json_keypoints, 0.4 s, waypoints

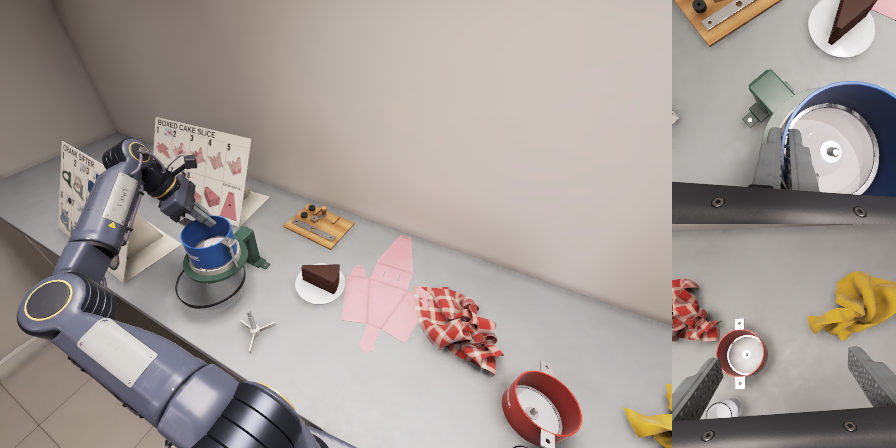R 423 -286 356, 49 9 -87, 18 -98 0, 110. L 337 651 204, 38 -33 -87, -65 -76 0, 5. Base. Head 35 42. Camera 40 49 723, 61 43 -67, 57 -82 0
{"right": {"points": [363.7, -297.4, 460.2, 411.3, -222.6, 356.7, 434.3, -350.0, 356.1]}, "left": {"points": [291.6, 690.3, 308.2, 329.1, 641.9, 204.2, 345.0, 660.6, 204.2]}, "base": [0.0, 0.0, 0.000], "head": [0.612, 0.732]}

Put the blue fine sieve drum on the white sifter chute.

{"right": {"points": [363.6, -297.4, 460.3, 411.2, -222.6, 356.7, 434.2, -350.0, 356.1]}, "left": {"points": [291.6, 690.9, 302.8, 330.2, 643.8, 198.9, 343.5, 659.4, 198.9]}}
